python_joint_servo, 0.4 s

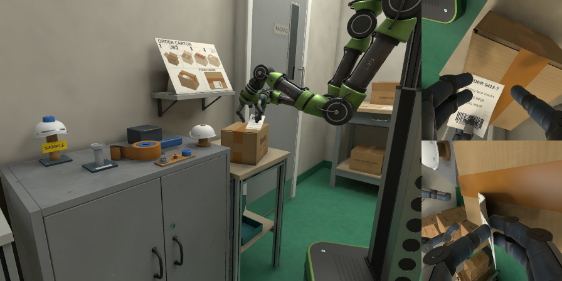R joints 19 11 90 -90 98 -80, 547 -154 212, 13 73 -67, -12 -66 -75, 0, tips 0 -8 145, 12 5 146, -12 5 146. L joints -23 17 103 -3 -80 -144, 571 -30 221, -4 -34 -94, 99 10 -8, 46, tips 0 32 146, 12 -31 147, -12 -31 147. Torso joints 685. Base. Camera 444 1206 436, 25 -94 -25, -97 -25 -1
right.servo_j([0.323, 0.184, 1.567, -1.577, 1.715, -1.391])
right.gripper.move(0.000)
right.move_thumb(0.000, -0.008, 0.145)
right.move_index(0.012, 0.005, 0.146)
right.move_middle(-0.012, 0.005, 0.146)
left.servo_j([-0.400, 0.301, 1.789, -0.053, -1.398, -2.513])
left.gripper.move(0.046)
left.move_thumb(0.000, 0.032, 0.146)
left.move_index(0.012, -0.031, 0.147)
left.move_middle(-0.012, -0.031, 0.147)
torso.move(0.685)
base.move(0.000, 0.000, 0.000)

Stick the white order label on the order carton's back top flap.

right.servo_j([0.340, 0.187, 1.521, -1.584, 1.731, -1.436])
right.move_thumb(0.000, 0.000, 0.141)
right.move_index(0.012, -0.001, 0.144)
right.move_middle(-0.012, 0.001, 0.145)
left.servo_j([-0.420, 0.294, 1.767, -0.065, -1.369, -2.493])
